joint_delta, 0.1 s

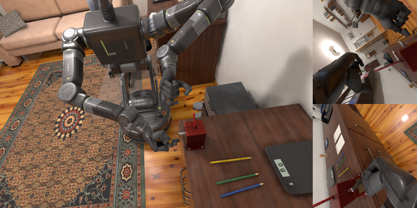R joints 82 2 -86 66 -127 30 -35, 631 244 39, 9 98 -17, 71 -18 -68, 0, tips 21 44 81, 17 49 125, 6 44 75, -10 40 66, -22 39 60. L joints -28 127 32 135 2 -65 33, 565 299 239, 80 59 -9, -60 80 -3, 23, tips 17 -21 106, 17 -73 108, 6 -43 74, -10 -40 66, -21 -39 60. Torso joints 174. Camera 909 239 676, -62 -7 -79, 8 99 -14

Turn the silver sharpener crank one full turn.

R494503502512483504514500t500500500i500500500m500500500r499500500l500500500 Lt500500500i500500500m500500500r500500500l500500499
